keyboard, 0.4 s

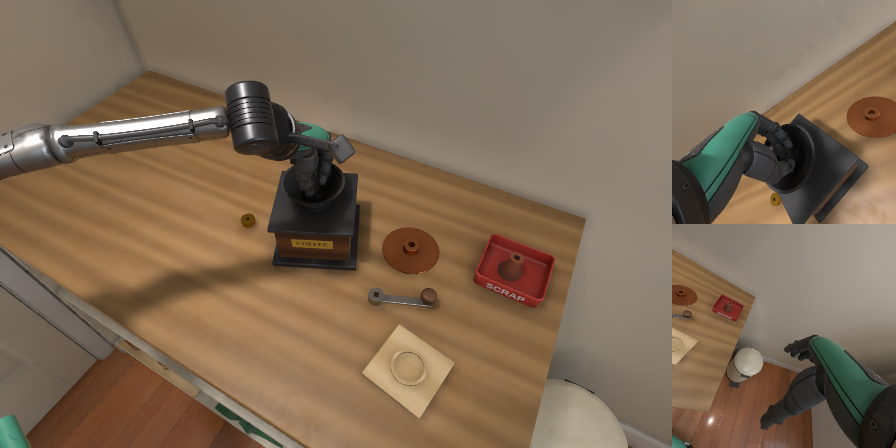R 243 299 1, 0 100 0, 70 0 71, 96, tips 15 -12 123, 21 106 124, 4 106 125, -13 107 122, -28 104 102. L -50 466 467, -2 100 1, -40 1 -92, 14, tips 14 -32 124, 23 -60 125, 6 -60 125, -10 -43 56, -22 -42 51. Base. Camera 1429, -2 78 63, 100 3 0

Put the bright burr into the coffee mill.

L> f1 q1 x2 thumb 0 22 7 index 1 -8 3 middle 1 -12 5
